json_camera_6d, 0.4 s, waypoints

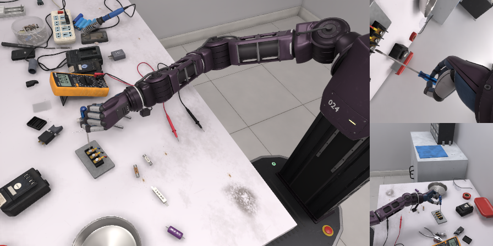R -248 -14 658, -100 -1 9, -7 70 -71, 3, tips 15 28 90, 15 49 91, 6 37 53, -8 35 48, -17 31 47. Camera 1437, 7 -63 -77
{"arm": {"position": [-0.248, -0.014, 0.658], "rotation": [0.054, 0.717, 0.695, -0.067, 0.697, -0.714], "gripper": 0.003, "thumb": [0.015, 0.028, 0.090], "index": [0.015, 0.049, 0.091], "middle": [0.006, 0.037, 0.053], "ring": [-0.008, 0.035, 0.048], "little": [-0.017, 0.031, 0.047]}}

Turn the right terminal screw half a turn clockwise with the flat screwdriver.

{"arm": {"position": [-0.247, -0.011, 0.659], "rotation": [0.045, 0.715, 0.698, -0.057, 0.699, -0.713], "gripper": 0.000, "thumb": [0.016, 0.037, 0.086], "index": [0.017, 0.041, 0.088], "middle": [0.006, 0.037, 0.053], "ring": [-0.008, 0.035, 0.047], "little": [-0.016, 0.031, 0.047]}}
